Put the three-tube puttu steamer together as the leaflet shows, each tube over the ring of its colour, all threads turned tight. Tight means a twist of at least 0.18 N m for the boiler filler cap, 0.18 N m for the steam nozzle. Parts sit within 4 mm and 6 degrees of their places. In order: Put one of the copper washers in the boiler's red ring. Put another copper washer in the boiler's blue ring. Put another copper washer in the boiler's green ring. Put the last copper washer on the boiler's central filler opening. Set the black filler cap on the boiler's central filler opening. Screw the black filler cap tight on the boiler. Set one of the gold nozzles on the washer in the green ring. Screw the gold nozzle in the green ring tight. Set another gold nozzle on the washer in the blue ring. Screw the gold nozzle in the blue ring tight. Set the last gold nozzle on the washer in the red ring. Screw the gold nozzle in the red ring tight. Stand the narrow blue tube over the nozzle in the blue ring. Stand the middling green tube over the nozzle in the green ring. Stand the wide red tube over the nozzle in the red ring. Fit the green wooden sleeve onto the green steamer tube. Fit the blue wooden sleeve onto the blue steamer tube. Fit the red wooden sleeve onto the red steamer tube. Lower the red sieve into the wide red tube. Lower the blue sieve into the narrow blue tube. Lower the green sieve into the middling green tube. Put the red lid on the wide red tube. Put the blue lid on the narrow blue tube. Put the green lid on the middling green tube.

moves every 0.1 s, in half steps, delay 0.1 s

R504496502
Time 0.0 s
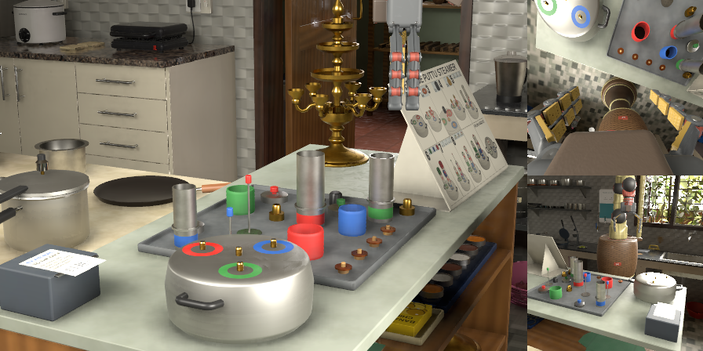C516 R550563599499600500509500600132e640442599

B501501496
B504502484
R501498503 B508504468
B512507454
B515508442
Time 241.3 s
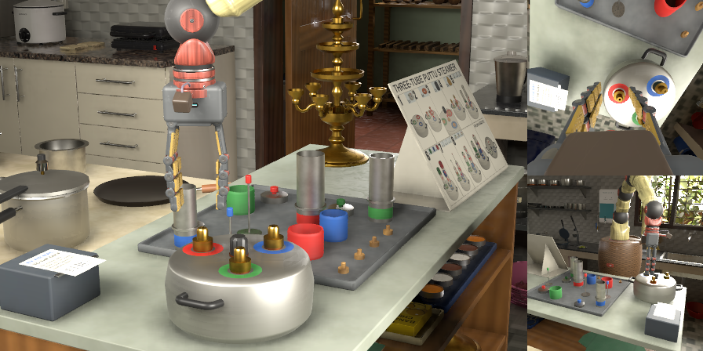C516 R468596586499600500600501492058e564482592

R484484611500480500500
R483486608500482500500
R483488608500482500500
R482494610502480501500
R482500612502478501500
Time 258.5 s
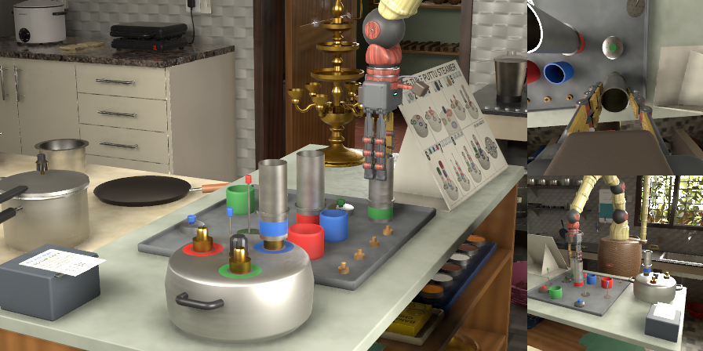C516 R553612682500600500551500586048e605463638

R500466485
R496452459
R494452430
R489454410
R487458400
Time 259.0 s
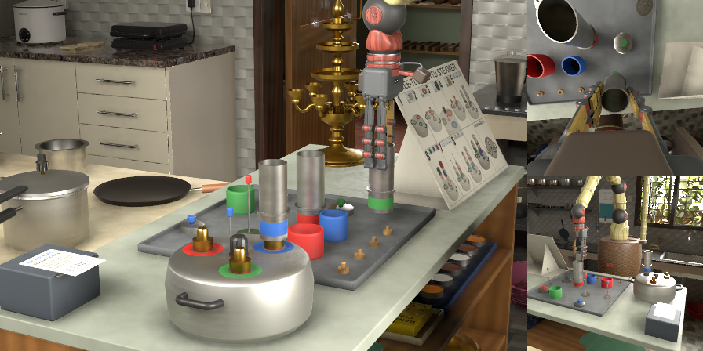C516 R552603671500600501551500586048e609458631

R484462397
R483466399
R481468398498500499500
R480468400
R479468399
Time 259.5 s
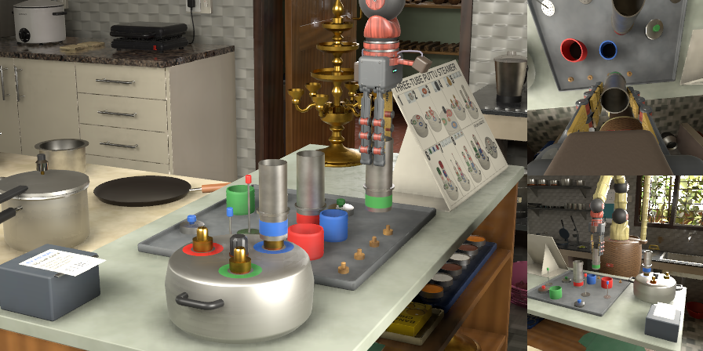C516 R547594644500600501551499586048e614451615

R476468400
R474470399
R470470399
R468470399
R467472401
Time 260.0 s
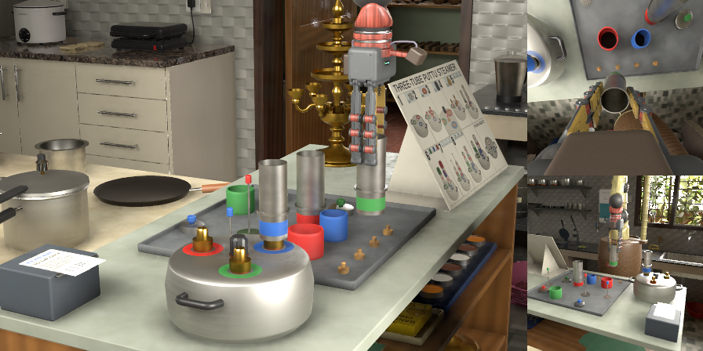C516 R540587617500600501551499586048e616448604

R464472402
R462472403499500502500
R462472403
R459474404
R457474405
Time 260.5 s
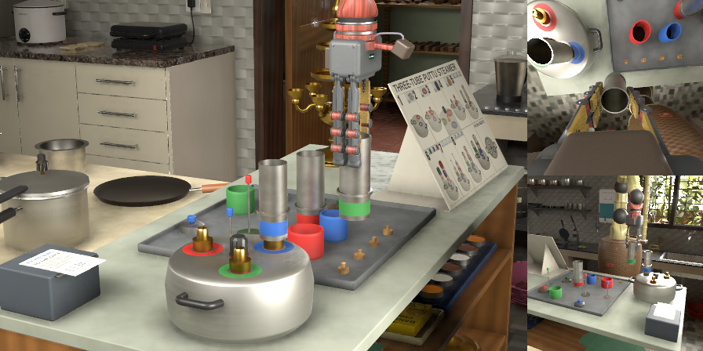C516 R530581590500600501551499586048e613448596

R454474406
R446476409
R436476416
R427480427
R418482438
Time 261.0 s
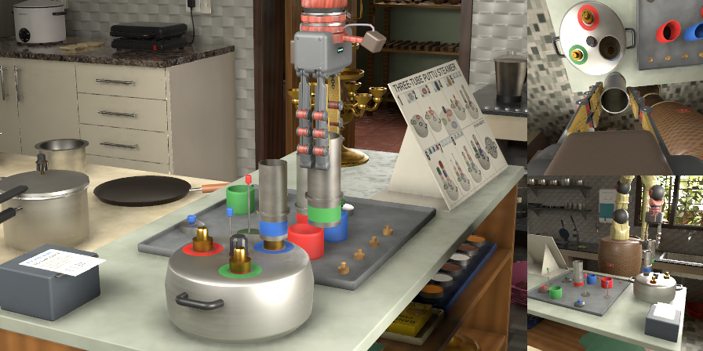C516 R515575566500600501551499586048e604451587

R409486449
R405490458
R413496469
R426502479
R453506488
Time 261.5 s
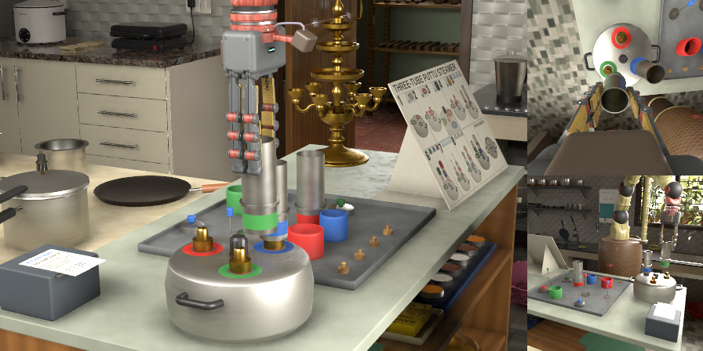C516 R491573554501600500551499586048e586462579

R476510496
R494508499
R502502501
R504500502
hold
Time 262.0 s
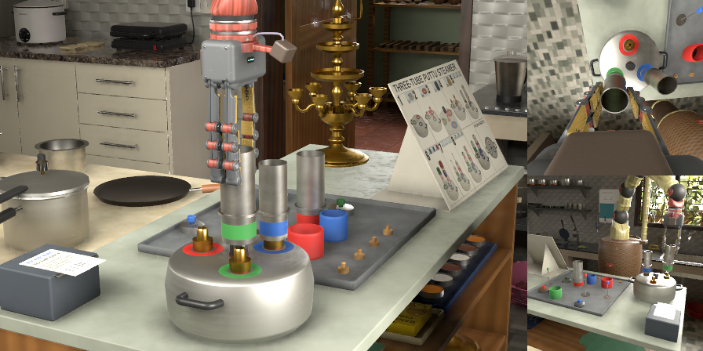C516 R486576552500600500551500586048e580467578

R502496501
hold
hold
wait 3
R505494502
hold
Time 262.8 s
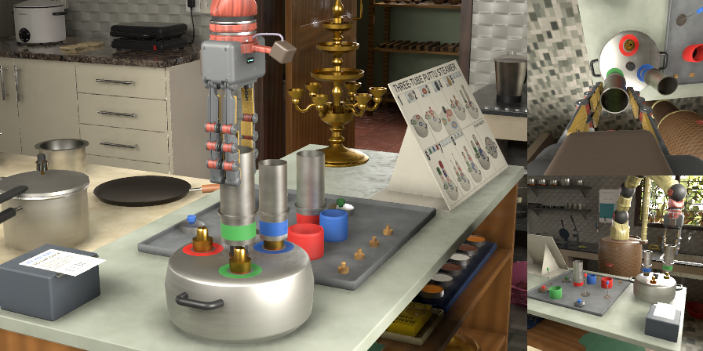C516 R485576552500600500551500586048e580467578

hold
hold
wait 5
R503496499
R503500497
R503504497
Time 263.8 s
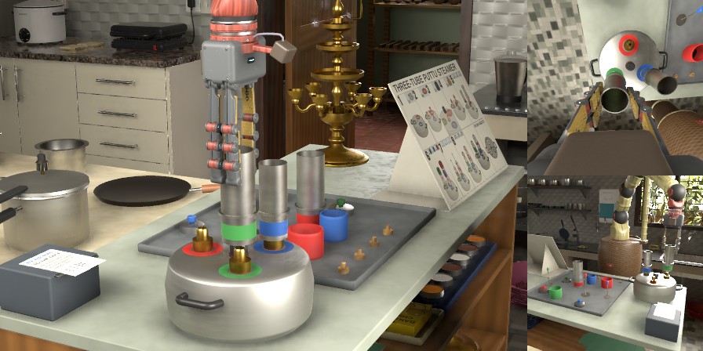C516 R486576552500600500551500586048e580467578

R503506499
R504506500
R504506500
R504506500
R504504502
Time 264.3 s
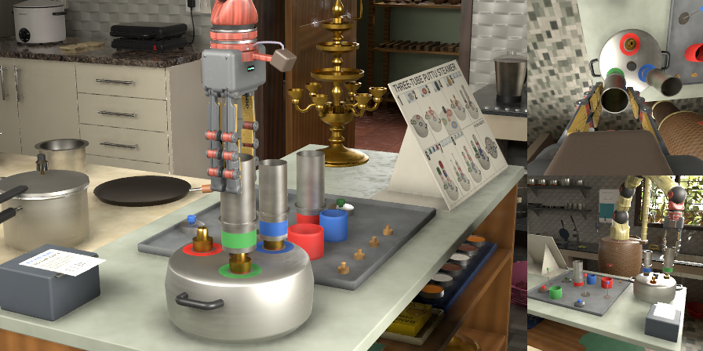C516 R485579552500600500551500586048e579468577

R504504502
R504506502
R504506502
R504504502
R504504502
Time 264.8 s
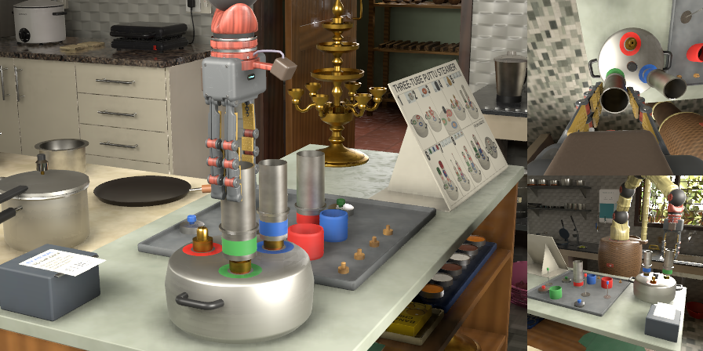C516 R485582552500600500551500586048e578469577

R504506500
R504504500
hold
hold
R502498501500500500511
hold
